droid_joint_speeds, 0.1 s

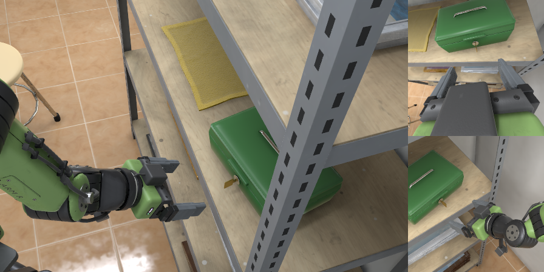R joints 79 43 12 132 -30 -36 -47, 310 -376 90, 68 -46 -57, -57 -82 -2, 94. Torso joints 314. Camera -107 -582 821, 58 24 -78, 44 -90 5

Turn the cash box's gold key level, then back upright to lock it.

[0.00, 0.00, 0.00, 0.00, 0.00, 0.00, 0.00, 0.00, 0.000]
